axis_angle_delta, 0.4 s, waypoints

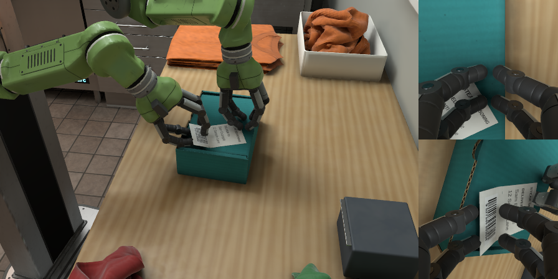R 483 -83 90, 52 29 -81, 70 40 59, 20, tips 18 -17 146, 18 19 147, -18 19 147, -18 -16 145. L 578 -9 86, 16 0 -99, 99 -1 16, 4, tips 18 12 146, 18 -9 146, -18 -8 146, -18 11 146. Base. Camera 709 -727 613, -22 75 -63, 96 28 0

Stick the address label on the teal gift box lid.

right position: 0.1 0.2 -0.6; rotation: 0.90 0.08 0.43 0.3; gripper: 2.3; thumb: 0.0 -0.3 0.2; index: 0.0 0.0 0.0; middle: 0.0 0.0 0.0; ring: 0.0 -0.4 0.2
left position: -4.0 0.0 -0.5; rotation: 0.03 1.00 -0.03 0.3; gripper: 1.3; thumb: 0.0 0.0 0.0; index: 0.0 -0.9 0.3; middle: 0.0 -0.9 0.2; ring: 0.0 0.0 0.0
base: 0.0 0.0 0.0
